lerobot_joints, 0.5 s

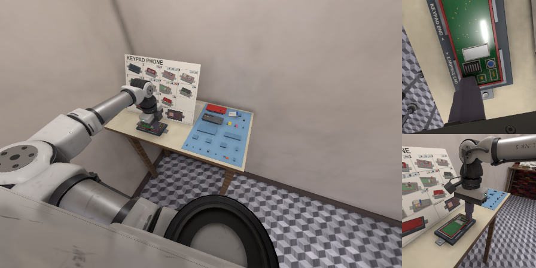R joints -91 102 96 98 80 82 -90, 627 357 31, 1 1 -100, 100 -9 1, 0. Torso joints 567. Camera 244 20 532, 62 17 -77, 27 -96 0
{"j1.pos": -91.5, "j2.pos": 101.8, "j3.pos": 96.0, "j4.pos": 98.1, "j5.pos": 79.5, "j6.pos": 82.1, "j7.pos": -90.4, "grip.pos": 0, "t1.pos": 567.4}

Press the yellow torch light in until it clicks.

{"j1.pos": -91.4, "j2.pos": 100.7, "j3.pos": 96.0, "j4.pos": 98.0, "j5.pos": 80.5, "j6.pos": 82.4, "j7.pos": -90.5, "grip.pos": 0, "t1.pos": 565.8}
